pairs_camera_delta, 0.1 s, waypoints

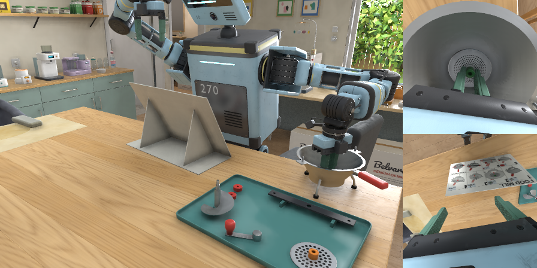R -189 -358 1132, 0 94 35, 80 21 -57, 110. L 399 117 966, 0 94 35, 93 -13 35, 19. Base. Camera 498, 0 -94 -35

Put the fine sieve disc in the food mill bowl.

R: position x=+0 y=+0 z=+0 rotation rx=+0.0 ry=+0.1 rz=-0.2 | L: position x=+0 y=+4 z=+1 rotation rx=-0.5 ry=+0.2 rz=-0.5 grip=-19 | base forward=+0 left=+0 turn_left=+0.0
